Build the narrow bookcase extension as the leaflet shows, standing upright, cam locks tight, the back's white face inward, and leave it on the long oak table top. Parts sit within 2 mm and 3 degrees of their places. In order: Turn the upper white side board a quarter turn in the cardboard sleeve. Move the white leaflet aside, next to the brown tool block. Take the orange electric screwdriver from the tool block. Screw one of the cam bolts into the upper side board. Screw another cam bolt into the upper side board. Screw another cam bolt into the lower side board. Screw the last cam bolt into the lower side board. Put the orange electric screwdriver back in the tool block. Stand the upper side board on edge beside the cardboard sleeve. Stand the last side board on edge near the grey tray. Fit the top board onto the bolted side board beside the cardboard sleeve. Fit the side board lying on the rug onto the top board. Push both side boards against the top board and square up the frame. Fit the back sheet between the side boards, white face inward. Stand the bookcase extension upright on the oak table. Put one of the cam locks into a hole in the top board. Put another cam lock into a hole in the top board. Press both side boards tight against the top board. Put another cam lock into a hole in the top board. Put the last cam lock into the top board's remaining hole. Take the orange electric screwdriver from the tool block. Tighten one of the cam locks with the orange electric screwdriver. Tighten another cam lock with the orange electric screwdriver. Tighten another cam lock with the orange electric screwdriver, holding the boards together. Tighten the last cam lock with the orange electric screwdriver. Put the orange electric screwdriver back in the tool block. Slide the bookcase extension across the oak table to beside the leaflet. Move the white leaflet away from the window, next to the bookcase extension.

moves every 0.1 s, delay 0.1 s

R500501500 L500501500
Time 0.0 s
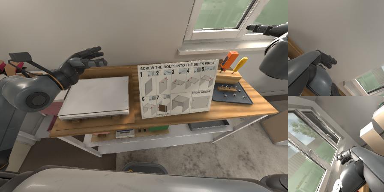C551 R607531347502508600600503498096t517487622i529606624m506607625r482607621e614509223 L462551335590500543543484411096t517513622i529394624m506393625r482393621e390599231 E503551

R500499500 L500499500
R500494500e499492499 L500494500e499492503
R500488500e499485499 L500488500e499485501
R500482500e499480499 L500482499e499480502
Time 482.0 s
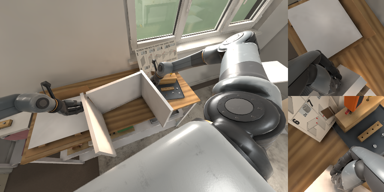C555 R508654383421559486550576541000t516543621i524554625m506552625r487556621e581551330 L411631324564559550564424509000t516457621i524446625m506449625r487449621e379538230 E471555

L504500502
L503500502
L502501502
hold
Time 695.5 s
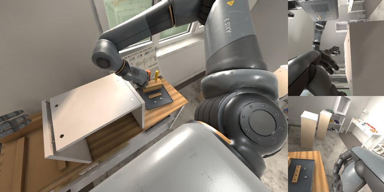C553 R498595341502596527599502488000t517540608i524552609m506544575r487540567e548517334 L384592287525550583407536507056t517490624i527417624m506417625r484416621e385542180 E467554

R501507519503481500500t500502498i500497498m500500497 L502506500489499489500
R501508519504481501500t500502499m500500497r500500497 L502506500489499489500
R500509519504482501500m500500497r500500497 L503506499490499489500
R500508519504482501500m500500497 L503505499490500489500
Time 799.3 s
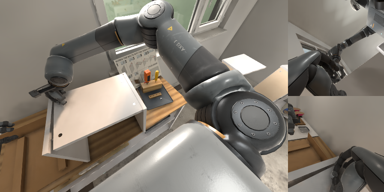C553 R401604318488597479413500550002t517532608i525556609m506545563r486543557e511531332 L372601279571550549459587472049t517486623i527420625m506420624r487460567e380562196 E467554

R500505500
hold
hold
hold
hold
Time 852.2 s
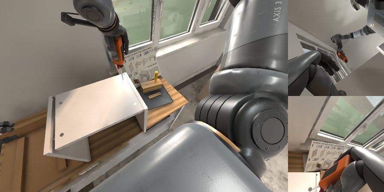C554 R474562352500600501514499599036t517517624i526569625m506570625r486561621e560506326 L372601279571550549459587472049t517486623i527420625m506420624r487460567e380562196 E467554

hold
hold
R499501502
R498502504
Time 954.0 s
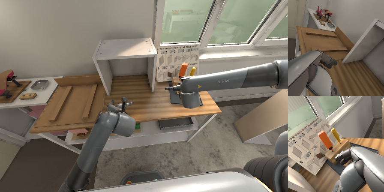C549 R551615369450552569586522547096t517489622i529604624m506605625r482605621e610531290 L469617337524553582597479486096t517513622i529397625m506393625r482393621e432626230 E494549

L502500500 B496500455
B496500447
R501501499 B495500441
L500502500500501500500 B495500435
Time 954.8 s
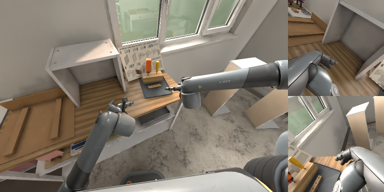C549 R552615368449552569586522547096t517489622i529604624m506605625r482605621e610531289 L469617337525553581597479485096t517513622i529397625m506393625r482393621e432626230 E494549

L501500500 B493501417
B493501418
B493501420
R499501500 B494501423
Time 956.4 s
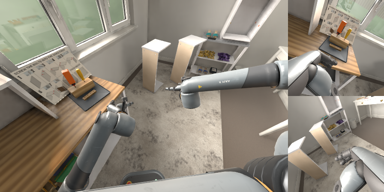C549 R551615369449552569586522547096t517489622i529604624m506605625r482605621e610531290 L469617337524553581597479485096t517513622i529397625m506393625r482393621e431626230 E494549

L500502502500499500500 B527500498
B537500497
B545500495
B552500494
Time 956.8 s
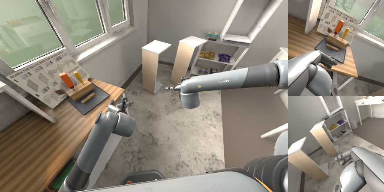C549 R551615369450552569586522547096t517489622i529604624m506605625r482605621e610531291 L469617337524552582597479485096t517513622i529397625m506393625r482393621e432626231 E494549

B558500493
B563500493
B566500493
B568500493
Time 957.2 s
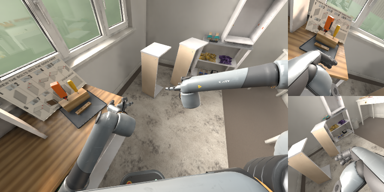C549 R551615369450552569586522547096t517489622i529604624m506605625r482605621e610531290 L469617337524552582597479485096t517513622i529397625m506393625r482393621e432626230 E494549

B567499493
B565499493
B561500495
B557500497
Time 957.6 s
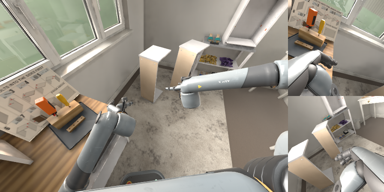C549 R551615368450552569586522547096t517489622i529604624m506605625r482605621e610531289 L469618337524553582597479486096t517513622i529397625m506393625r482393621e432626229 E494549

B550500495
B542500495
B533500496
B524500497
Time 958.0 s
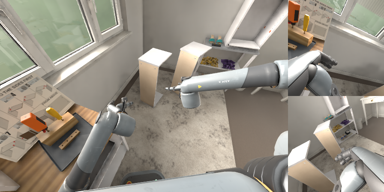C549 R551616368450553568586522547096t517489622i529604624m506605625r482605621e610531289 L469618337524553582597479486096t517513622i529397625m506393625r482393621e432626229 E494549

B514500498
B505500501
B500500508
B499500517
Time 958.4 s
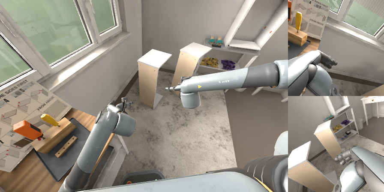C549 R551615368449552569586522547096t517489622i529604624m506605625r482605621e610531289 L469618337524553582597479486096t517513622i529397625m506393625r482393621e432626229 E494549

B499500528
R498502502 L498502501 B499500536
B500500544
B500500551
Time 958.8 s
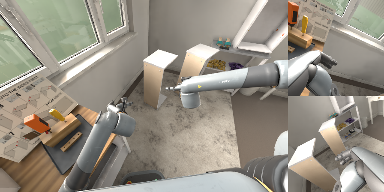C549 R551615369449552569586522547096t517489622i529604624m506605625r482605621e609531290 L469617337524553582597479486096t517513622i529397625m506393625r482393621e432626230 E494549

R499501499 B499500558
B499500563
R499501500 L499501499 B499500569
B499500573
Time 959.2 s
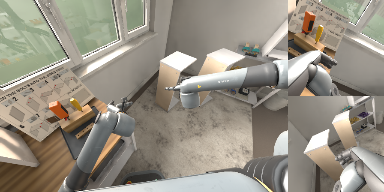C549 R551615369449552569586522547096t517489622i529604624m506605625r482605621e609531290 L469617337524553582597479486096t517513622i529397625m506393625r482393621e431626230 E494549

R499501500 L499501500 B499500578
B500500580
B500500582
R499501500 B499500583
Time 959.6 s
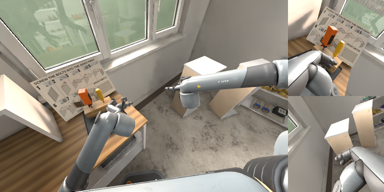C549 R551615369449552569586522547096t517489622i529604624m506605625r482605621e609531290 L468617337524553582597479486096t517513622i529397625m506393625r482393621e431626229 E494549

B499500583
B499500581
B499500577
B499500574
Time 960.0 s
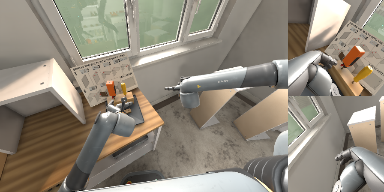C549 R551615369449552569586522547096t517489622i529604624m506605625r482605621e609531290 L468617337524553582597479485096t517513622i529397625m506393625r482393621e432626229 E494549

B499500570
R501501500 B499500564
B499500557
B500500550
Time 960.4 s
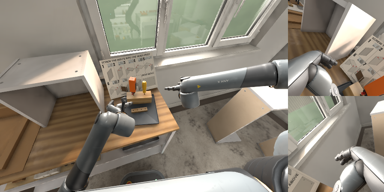C549 R551615369450552569586522547096t517489622i529604624m506605625r482605621e609531290 L468617337524553582597479485096t517513622i529397625m506393625r482393621e432626229 E494549

R501501499 L501501500 B500500542
B500500534
L501501500 B499500525
R501501499 B499500516
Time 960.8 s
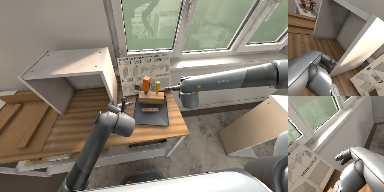C549 R551615369450552569586522547096t517489622i529604624m506605625r482605621e610531290 L469617337524553582597479485096t517513622i529397625m506393625r482393621e432626229 E494549

R502501499 L502500500 B500500507
hold
hold
hold
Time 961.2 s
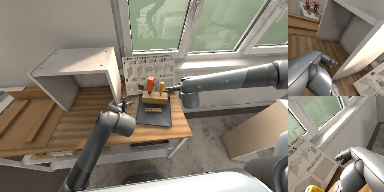C549 R551615369450552569586522547096t517489622i529604624m506605625r482605621e610531290 L469617337524552582597479485096t517513622i529397625m506393625r482393621e432626230 E494549

hold
hold
hold
E499495
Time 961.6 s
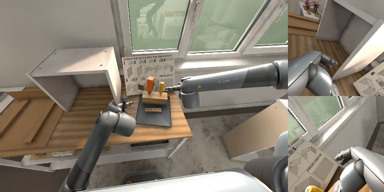C549 R551615369450552569586522547096t517489622i529604624m506605625r482605621e610531290 L469617337524552582597479485096t517513622i529397625m506393625r482393621e432626230 E494549

E495479
E490463
E489460
hold
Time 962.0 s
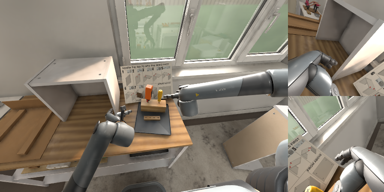C543 R548617369448552567585522549096t517489622i529604624m506605625r482605621e608533291 L466619335522553582597479488096t517513622i529397625m506393625r482393621e432628227 E492543

hold
hold
hold
hold
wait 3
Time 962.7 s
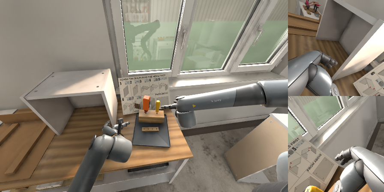C539 R545619369447552566584522550096t517489622i529604624m506605625r482605621e607535293 L464621334520553583597479490096t517513622i529397625m506393625r482393621e432629225 E491539

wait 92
R507501502 L504500508i500497499
R515501504 L508499517t500499500m500501499r500501500
R522501507500501500500 L512498525
R525500510 L514497529500501500500i500499500m500499500
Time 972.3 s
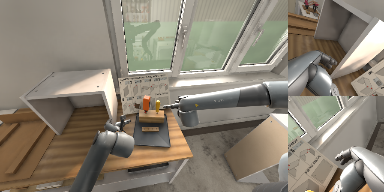C539 R550619370447552566584522550096t517489622i529604624m506605625r482605621e609535291 L467620339520553583597479490096t517512622i529396624m506394625r482394621e434630229 E491539

R522498518 L515496531m500501500
R515497526 L513496532r500501500
R506495532500501499500 L509496536
R498495535e486495516 L504496539
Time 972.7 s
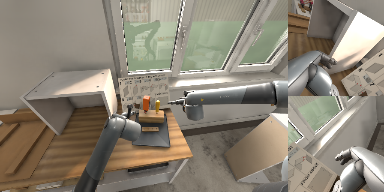C539 R558617379447552567584522549096t517489622i529604624m506605625r482605621e611534288 L472618353521553582597479489096t517512622i529396624m506395624r482395621e441629242 E491539

R494496537e483496519 L498495541
R493495538500500500500e482498519 L494494541
R494496536e483499517 L494493542
R496498534e483501516 L494494542
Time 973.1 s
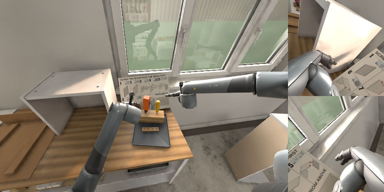C539 R556615395448553567584521549096t517489622i529604624m506605625r482605621e604534296 L472616371521553582597478489096t517512622i529396624m506395624r482395621e445624256 E491539

R496503531e483504516 L495497540
R495507528e482506516 L494502538
R495510524 L494507533
R495513520 L494512527500500500500
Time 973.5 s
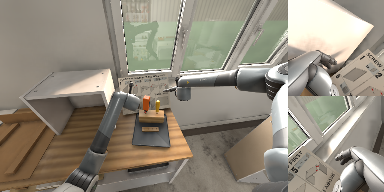C539 R554616409448553567584521549096t517489622i529604624m506605625r482605621e596536303 L470615388521553582597478489096t517512622i529396624m506395624r482395621e447617268 E491539

R495513518 L495514523
R496513516 L496515521e497488514
R497511514 L496514518e492487514
R497510511 L496511514e490488513
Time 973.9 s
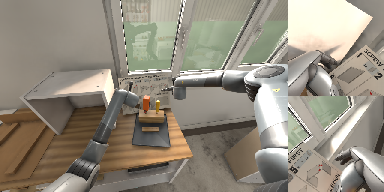C539 R552621417448553567584521549096t517489622i529604624m506605625r482605621e589541309 L468621398521553582597478489096t517512622i529396624m506395624r482395621e448613275 E491539

R498505506 L497506507
L499502502
R501500499 L500501499
hold
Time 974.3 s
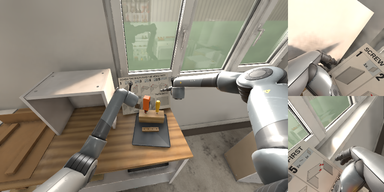C539 R551623419448553567584521549096t517489622i529604624m506605625r482605621e586544311 L467623401521553582597478489096t517512622i529396624m506395624r482395621e446609278 E491539

hold
hold
hold
L499501500
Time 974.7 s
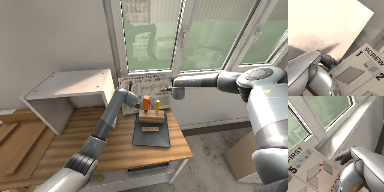C539 R552623419448553567585521549096t517489622i529604624m506605625r482605621e586544311 L467623401521553582597478489096t517512622i529396624m506395624r482395621e446610278 E491539

hold
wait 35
R502503504499500500500 L495503501
R503504508499500501500 L491504503500501501500
R502506511 L491506507
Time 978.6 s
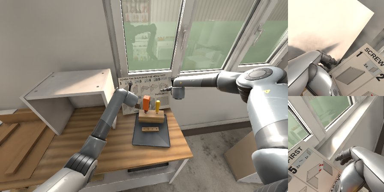C539 R552623420448553567584521549096t517489622i529604624m506605625r482605621e586544311 L466623401521553582597478489096t517512622i529396624m506395624r482395621e445610278 E491539

R499508512 L493508509
R498510512 L496509511
R498510512 L497509512
R498509512 L498509513
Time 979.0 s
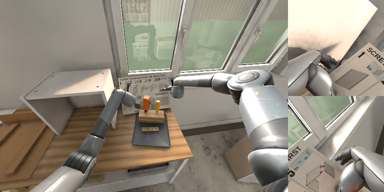C539 R552626425447553567584522549096t517489622i529604624m506605625r482605621e582548314 L463626405521553582597479488096t517512622i529396624m506395624r482395621e445608280 E491539

R497509510 L498509512
R495507506 L501507509
R493503502 L504504505
R493501499 L507502503
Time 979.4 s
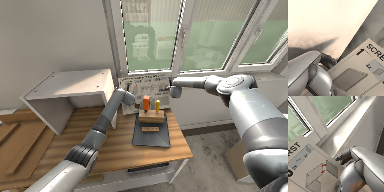C539 R550629429447553567584522549096t517489622i529604624m506605625r482605621e577552315 L463629410521553582597479488096t517512622i529396624m506395624r482395621e446604283 E491539

R492501498 L508500502
R492501498 L508500501
R492501498 L507502501
L506501501
